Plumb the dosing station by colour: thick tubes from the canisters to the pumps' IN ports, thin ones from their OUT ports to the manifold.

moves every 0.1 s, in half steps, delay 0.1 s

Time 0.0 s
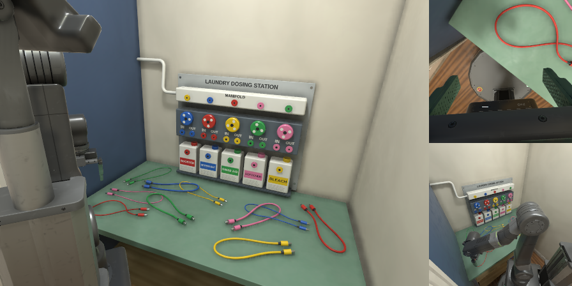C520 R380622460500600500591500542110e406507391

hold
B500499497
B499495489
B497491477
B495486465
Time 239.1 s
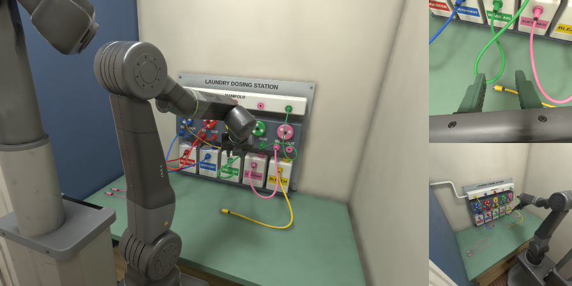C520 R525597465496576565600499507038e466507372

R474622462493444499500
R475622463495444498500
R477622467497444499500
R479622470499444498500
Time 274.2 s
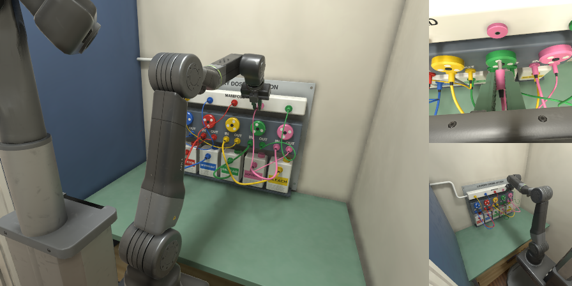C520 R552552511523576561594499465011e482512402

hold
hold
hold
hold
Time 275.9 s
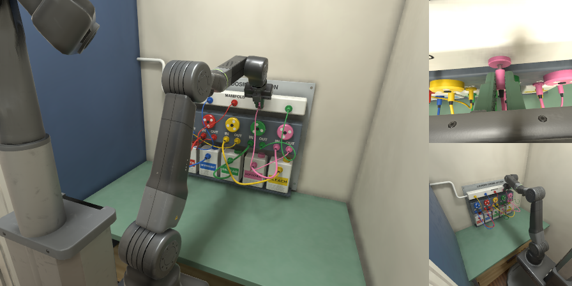C520 R556552520523573564594501465011e486515410

hold
R504498511
R507498521503500498500
R509500529505500497500
R512500534508500498500
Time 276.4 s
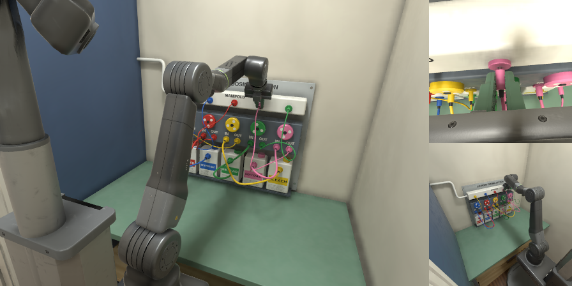C520 R556552521523574563594500465011e487516412

R510500531
R510500526
R504500511505502497500
R499500498502500499500
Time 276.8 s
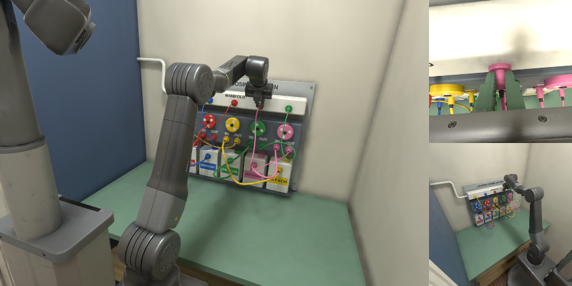C520 R557552522523574563594501465011e487517412

R496500493502500499500
R495500491502500499519
hold
hold
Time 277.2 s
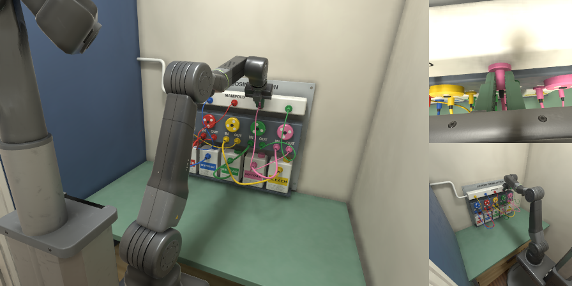C520 R557552522524573564594501465011e486516411

hold
hold
hold
hold
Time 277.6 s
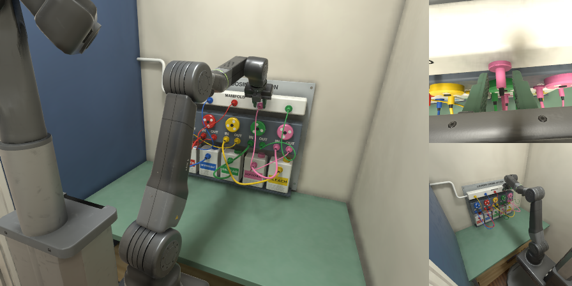C520 R556552521524573564594501465030e486516410

hold
hold
R491480480
R483462457498500501540
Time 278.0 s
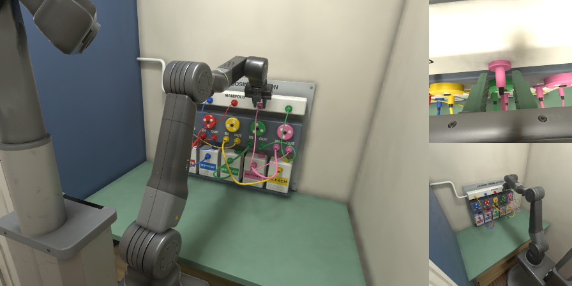C520 R556552521523573564594501465030e485515409

R473454426496500500540
R465460403494500501540
R456474387490500503537
R455490381485500506500
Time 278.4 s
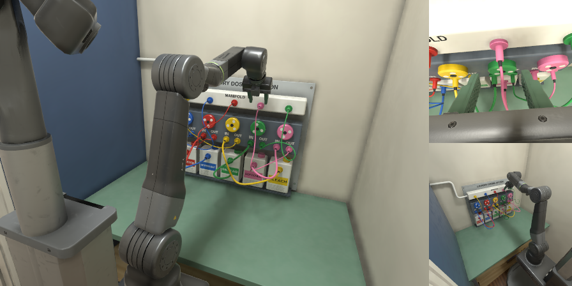C520 R550543504523575562594500465075e478509393

R456502380483500507500
R456508380482500505500
R454508379482500505500
R454508379482500505500
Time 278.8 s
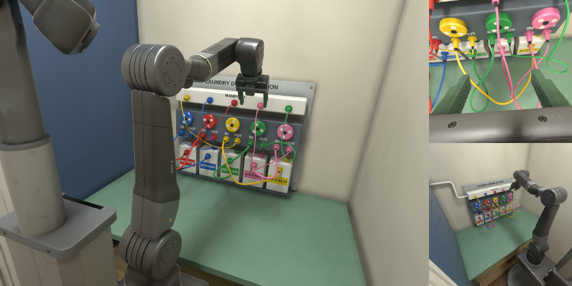C520 R540543478520583552594500465080e468507375

R456510383483500507500
R459510393485500506500
R469508419487500505500
R480506447490500503500
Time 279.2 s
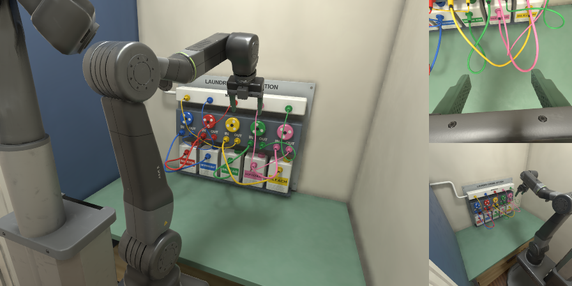C520 R531545454516589543594500465080e459508360

R491504475
hold
hold
R501500502
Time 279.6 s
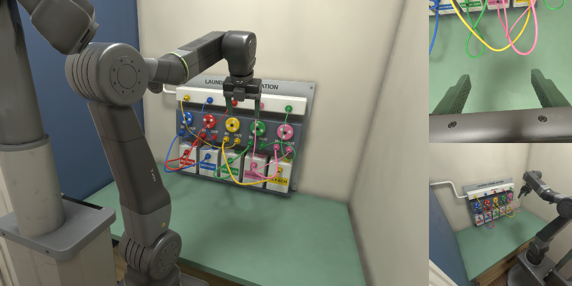C520 R529546449515590541594500465080e458508359

hold
hold
R501500502
hold
R501500502
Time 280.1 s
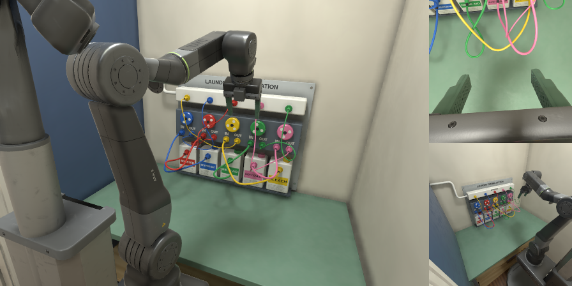C520 R529546449515590541594500465080e458508359

hold
R500500500
hold
hold
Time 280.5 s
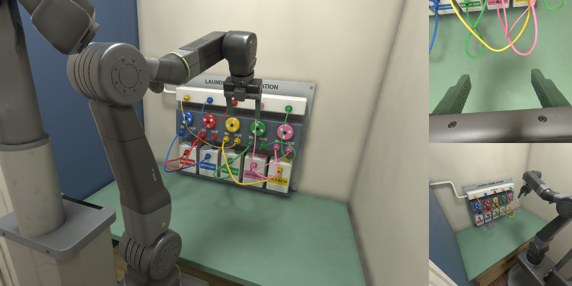C520 R529546449515590541594500465080e458508359

hold
hold
hold
hold
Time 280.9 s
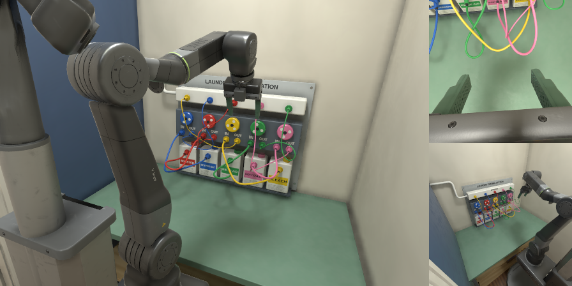C520 R529546449515590541594500465080e458508359

done
